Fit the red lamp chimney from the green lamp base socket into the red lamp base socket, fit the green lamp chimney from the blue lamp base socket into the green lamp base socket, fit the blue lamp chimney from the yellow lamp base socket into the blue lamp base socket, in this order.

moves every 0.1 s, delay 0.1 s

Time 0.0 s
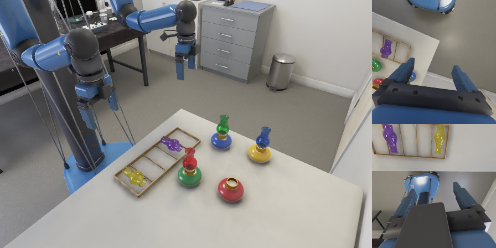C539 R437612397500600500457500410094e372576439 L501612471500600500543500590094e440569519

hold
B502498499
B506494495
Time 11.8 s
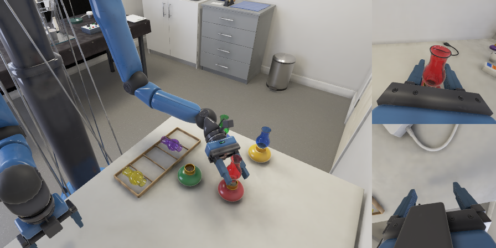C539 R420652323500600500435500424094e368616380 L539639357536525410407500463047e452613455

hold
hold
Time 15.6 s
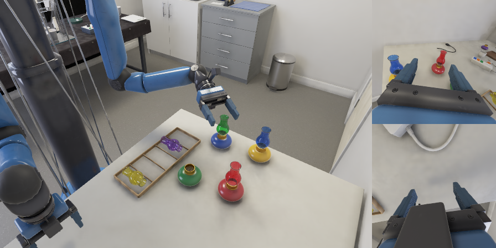C539 R420652323500600500435500424094e368616380 L533619408537526411407500462079e433616467

L496507547
L496515542
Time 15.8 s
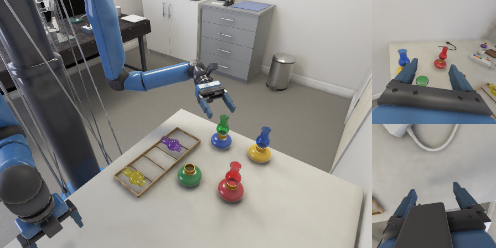C539 R420652323500600500435500424094e368616380 L532620416537525410407500462079e432616467

L496522537
L498523529
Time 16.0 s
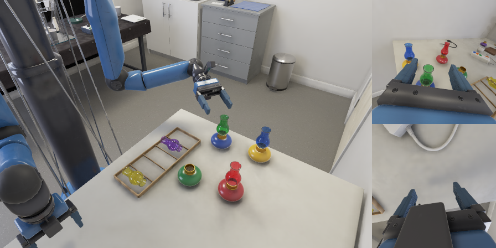C539 R420652323500600500435500424094e368616380 L531624425537525410407500462079e431616467

L499520521
L499512511500499500500
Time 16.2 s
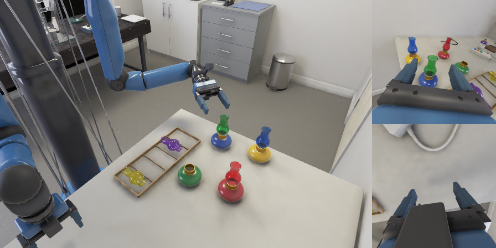C539 R420652323500600500435500424094e368616380 L531629431537525410407500462079e431616467

hold
hold
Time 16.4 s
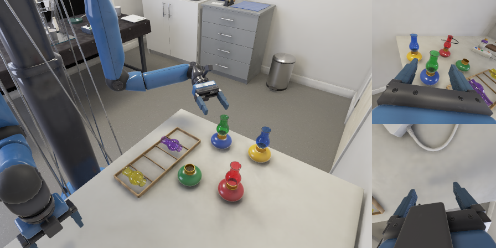C539 R420652323500600500435500424094e368616380 L531631433537525411408500461079e431616467

hold
L505511490
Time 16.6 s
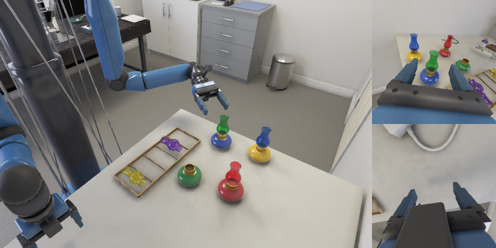C539 R420652323500600500435500424094e368616380 L530631433537525411408500461079e431616467

L509523480
L510525477
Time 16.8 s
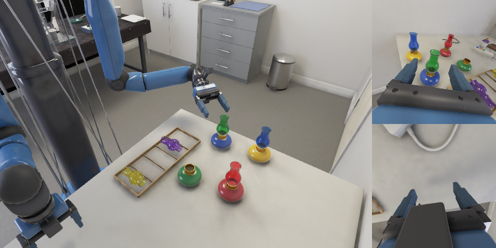C539 R420652323500600500435500424094e368616380 L532636428537525411408500462079e432616467

L510522477501500500500
L509517478
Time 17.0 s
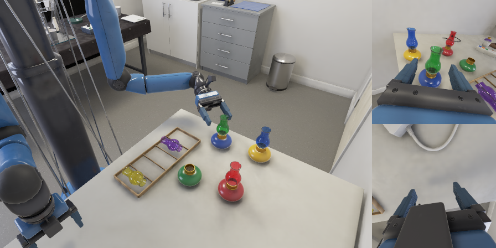C539 R420652323500600500435500424094e368616380 L535641423537526411408500462079e434616467

L508512480
L508508481
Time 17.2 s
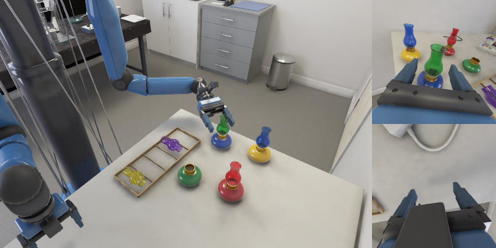C539 R420652323500600500435500424094e368616380 L536643420537526411408500462079e435616467

L507506483
L504504489
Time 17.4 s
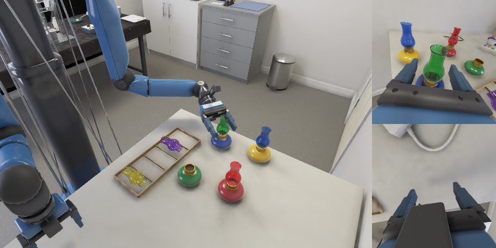C539 R420652323500600500435500424094e368616380 L538645416537526411408500462079e437616467

hold
hold
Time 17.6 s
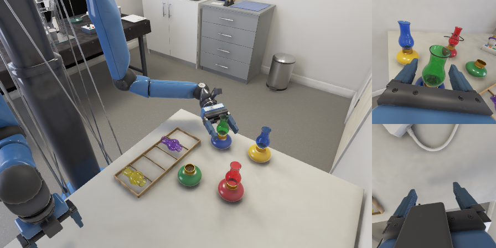C539 R420652323500600500435500424094e368616380 L539645414537526411408500462079e438616467

L500499501500500500460
L500500501500500500460
L500500500500500500460
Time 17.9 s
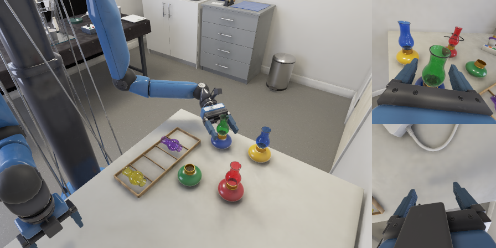C539 R420652323500600500435500424094e368616380 L539645414537526411408500462079e438616467

hold
L500500500500500500460
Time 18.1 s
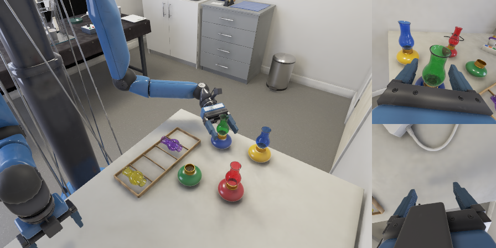C539 R420652323500600500435500424094e368616380 L539645414537526411408500462071e438616467

L500500500500500500460
L500500500500500500490
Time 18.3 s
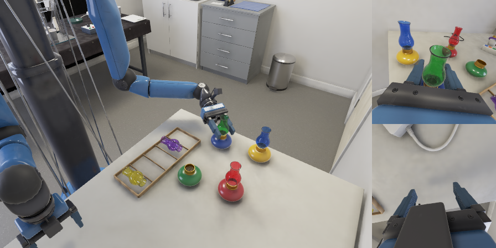C539 R420652323500600500435500424094e368616380 L539645414537526411408500462047e438616467

L500500500500500500490
L500499500500500500490
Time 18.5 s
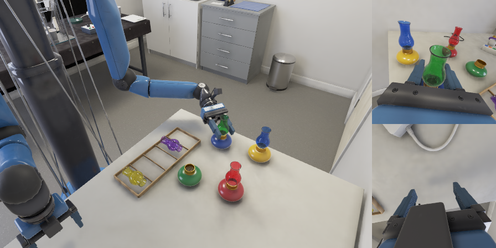C539 R420652323500600500435500424094e368616380 L539645414537526411408500462046e438616467

L500495500
L500491500
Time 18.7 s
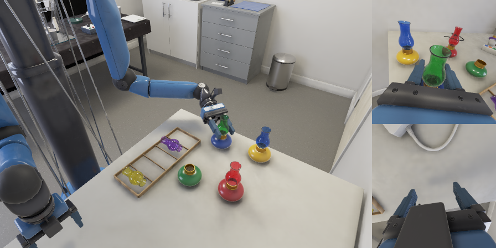C539 R420652323500600500435500424094e368616380 L539645414537526411408500462046e438616467

L499488500
L499486500
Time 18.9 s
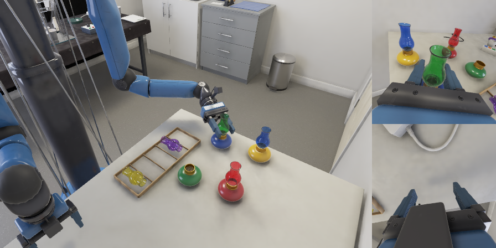C539 R420652323500600500435500424094e368616380 L539644414537526411408500461046e438616467

L500483500
L500481501
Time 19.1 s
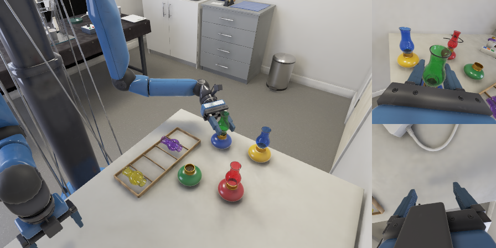C539 R420652323500600500435500424094e368616380 L538640414537526411408500461046e437616467

L500487501
hold
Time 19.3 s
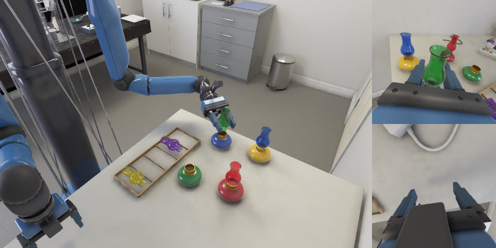C539 R420652323500600500435500424094e368616380 L539636414537526411408500462046e437616467

hold
hold
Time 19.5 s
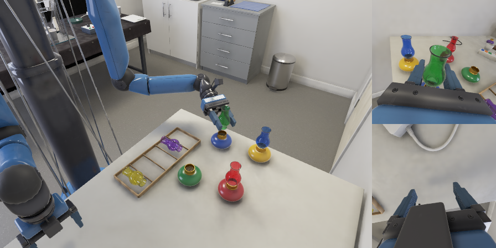C539 R420652323500600500435500424094e368616380 L539635414537526411408500462046e437616467

L489500486500506500500
L477501472500512500500
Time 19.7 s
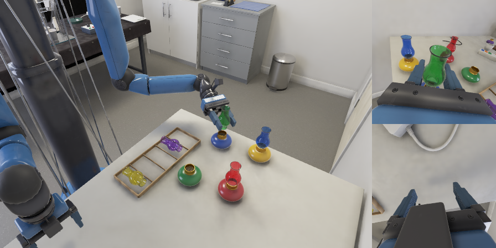C539 R420652323500600500435500424094e368616380 L538635413536526410407500463046e437616467

L469501463500515500500
L465501459500517500500
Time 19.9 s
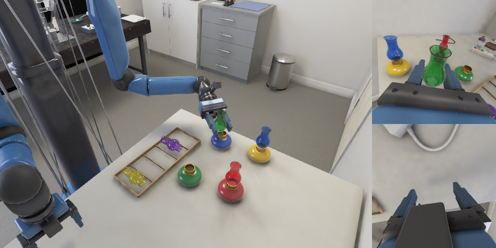C539 R420652323500600500435500424094e368616380 L532636406527526407404500472046e437616467

L463501457500519500500
L463501457499519501500
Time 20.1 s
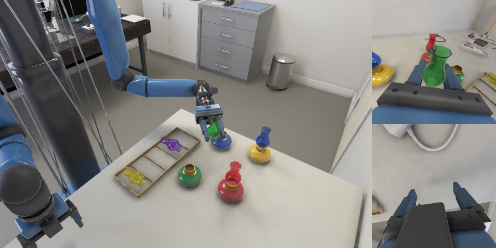C539 R420652323500600500435500424094e368616380 L524636397514526405401500485046e437616467

L463501458499518501500
L465500459500518500500
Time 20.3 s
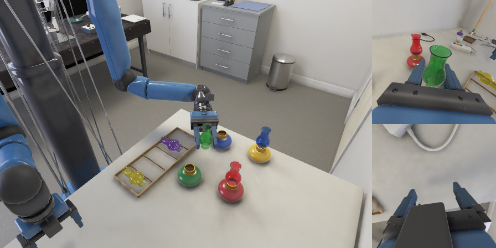C539 R420652323500600500435500424094e368616380 L516636387500526403400500499046e439616466

L469501464500516500500
L474503471500513500500
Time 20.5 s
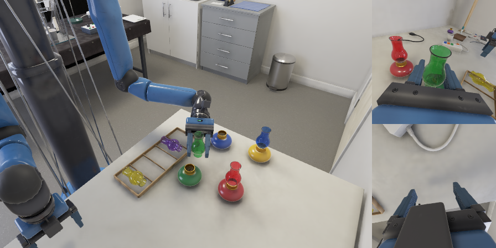C539 R420652323500600500435500424094e368616380 L508636378488526404401500513046e441616465

L484508482500509500500
L493511492
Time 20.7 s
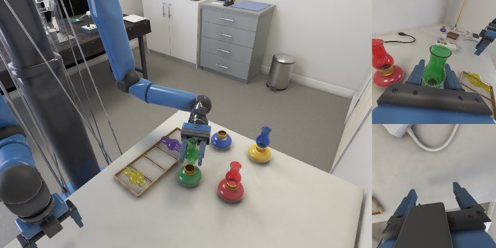C539 R420652323500600500435500424094e368616380 L503638372479526406402500521046e443616463

L498508498500501500500
hold
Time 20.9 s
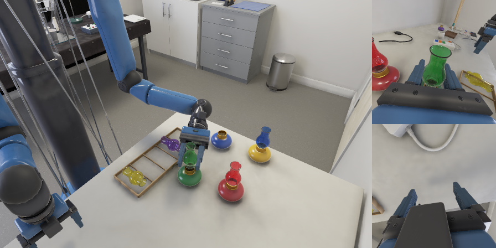C539 R420652323500600500435500424094e368616380 L502640371477526406403500523046e444615462

L500500500
hold
L500500500
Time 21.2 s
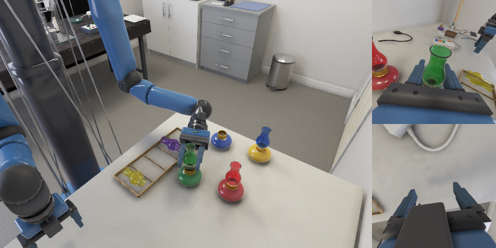C539 R420652323500600500435500424094e368616380 L502640371477526406403500523046e444615462

L500502500
L500503500
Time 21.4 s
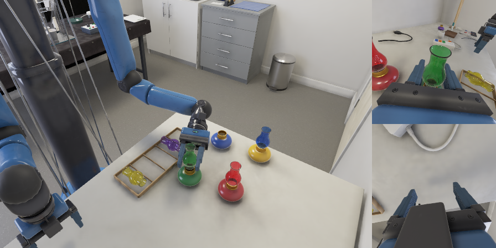C539 R420652323500600500435500424094e368616380 L502641371477526406403500523046e444615462

L500504500
L500505500
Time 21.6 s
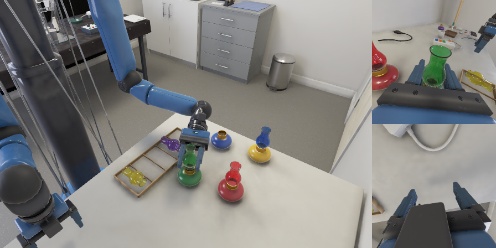C539 R420652323500600500435500424094e368616380 L502642371477526406403500523046e445615462

L500506500
L500507500
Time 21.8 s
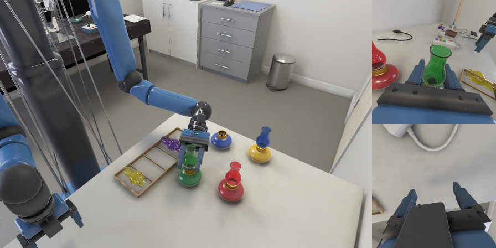C539 R420652323500600500435500424094e368616380 L502642371477526406403500523046e445615462

L500507500
L500506501
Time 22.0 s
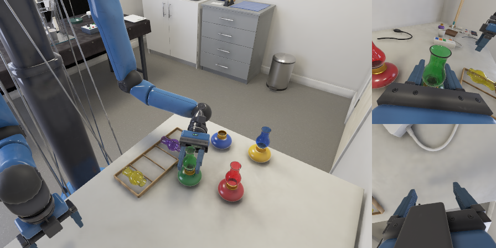C539 R420652323500600500435500424094e368616380 L502644371477526406403500523046e445615461

hold
L500502500
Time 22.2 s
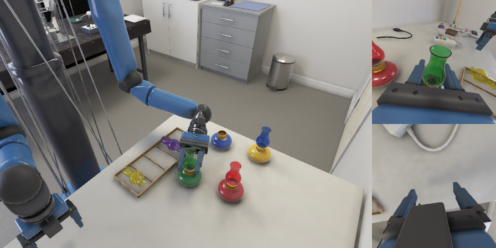C539 R420652323500600500435500424094e368616380 L502645371477525406403500523046e445615461

hold
L500502500500500500500
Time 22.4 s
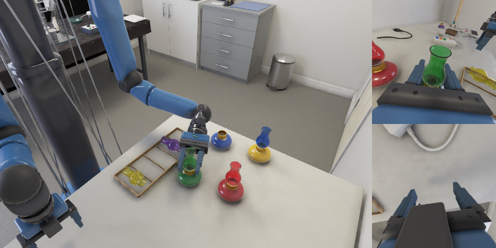C539 R420652323500600500435500424094e368616380 L502645371478526406403500523046e445615461

hold
L500502500500500500533
L500501500
hold
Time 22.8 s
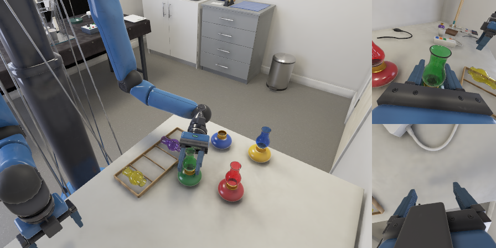C539 R420652323500600500435500424094e368616380 L502645371478526406403500523046e445615461

L500500500
hold
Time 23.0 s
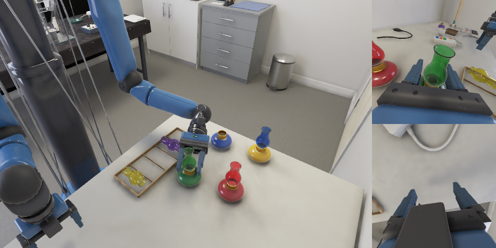C539 R420652323500600500435500424094e368616380 L502646371478526406403500523062e445615461

hold
hold
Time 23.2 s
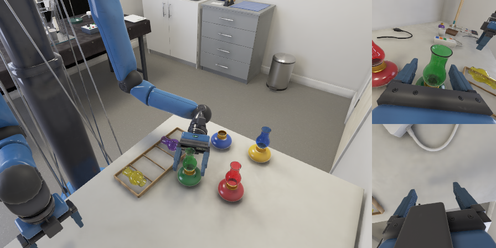C539 R420652323500600500435500424094e368616380 L502646371478526406403500523079e445615461

hold
hold
